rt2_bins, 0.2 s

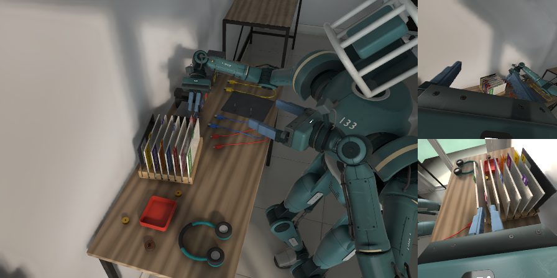R 438 -445 179, 36 73 -58, 90 -44 0, 15. L 367 67 557, 57 -82 -7, -82 -55 -17, 110. Base. Camera 664 637 1112, -18 -68 -71, -96 28 -2

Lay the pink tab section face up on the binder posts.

0 136 140 115 128 129 130 220 128 128 128 128 128 128 0 128 128 128
